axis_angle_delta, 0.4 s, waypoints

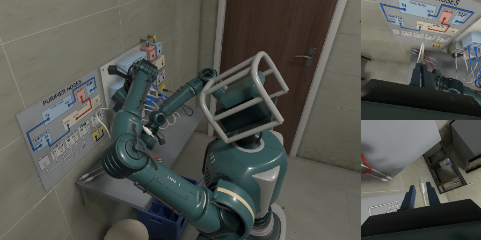R 485 -20 992, 25 75 -62, -89 43 16, 28. L 485 22 1271, 62 -6 -79, -9 -100 1, 5. Base. Camera -21 691 1763, 31 -77 -56, -93 -38 1

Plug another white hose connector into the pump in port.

right position: 1.9 3.4 0.0; rotation: 0.96 -0.02 -0.29 1.9
left position: 0.0 0.0 0.0; gripper: 0.0
base: 0.0 0.0 0.0
